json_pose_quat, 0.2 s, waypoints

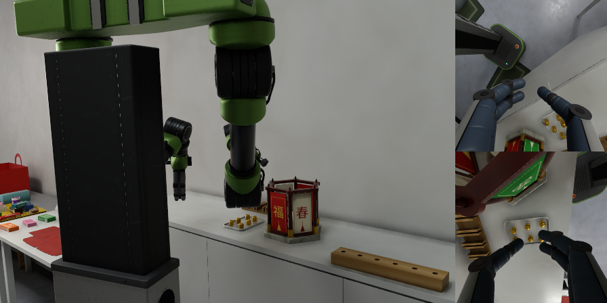R 630 0 148, 4 5 -100, -95 30 -2, 24, tips 0 -21 145, 12 20 146, -12 20 146. L 437 179 160, -9 -2 -100, 87 49 -9, 19, tips 0 19 145, 12 -18 147, -12 -18 146. Base. Camera -794 -595 509, 89 43 -14, 43 -90 -3
{"right": {"position": [0.630, 0.000, 0.148], "rotation": [0.029, -0.590, 0.807, 0.009], "gripper": 0.024, "thumb": [0.000, -0.021, 0.145], "index": [0.012, 0.020, 0.146], "middle": [-0.012, 0.020, 0.146]}, "left": {"position": [0.437, 0.179, 0.160], "rotation": [0.032, -0.505, -0.862, 0.033], "gripper": 0.019, "thumb": [0.000, 0.019, 0.145], "index": [0.012, -0.018, 0.147], "middle": [-0.012, -0.018, 0.146]}, "base": [0.000, 0.000, 0.000]}

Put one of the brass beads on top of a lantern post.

{"right": {"position": [0.647, 0.017, 0.087], "rotation": [-0.014, -0.575, 0.818, 0.015], "gripper": 0.028, "thumb": [0.000, -0.023, 0.146], "index": [0.012, 0.022, 0.147], "middle": [-0.012, 0.022, 0.147]}, "left": {"index": [0.012, -0.018, 0.146]}}
